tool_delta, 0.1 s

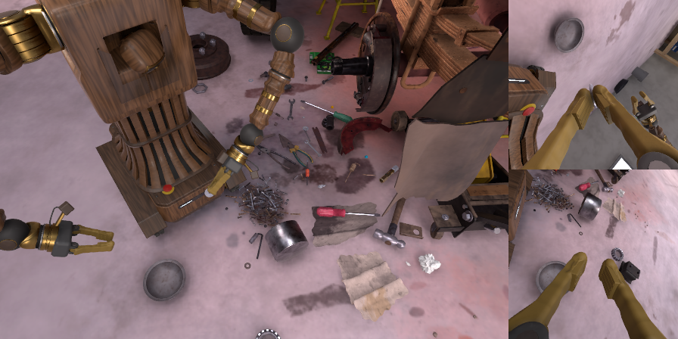R -402 786 362, 81 56 17, 38 -27 -89, 18. L -142 835 560, -60 57 -56, 23 -56 -80, 2. Camera 1190, -1 80 61, 100 1 0

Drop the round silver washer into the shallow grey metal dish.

R453498511494496486499 L471525562488496489498
